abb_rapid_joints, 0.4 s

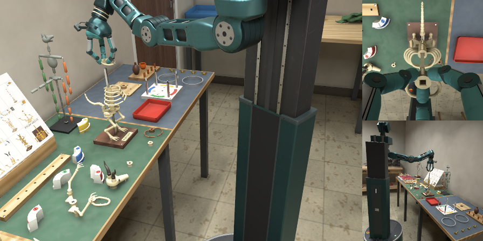R joints 87 73 45 43 -109 111, 183 -583 1136, 0 0 -100, -100 0 0, 18, tips 0 -15 151, 14 8 151, -17 10 152. Torso joints 704. Base. Camera 760 601 1592, -54 -68 -50, -77 64 -4
MoveAbsJ [86.8,73.3,45.0,42.9,-109.4,111.4], vmax, fine, tool0;
g_MoveTo 18.0;
Set_thumb [0.0,-15.5,151.3];
Set_index [14.5,8.4,151.4];
Set_middle [-17.0,9.8,152.1];
Set_torso [704.1];
Set_base [0.0,0.0,0.0];

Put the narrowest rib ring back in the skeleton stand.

MoveAbsJ [86.7,73.8,39.8,42.0,-106.8,110.2], vmax, fine, tool0;
g_MoveTo 3.1;
Set_thumb [-1.0,-3.4,145.0];
Set_index [-1.5,3.4,143.4];
Set_middle [2.0,-3.2,140.1];
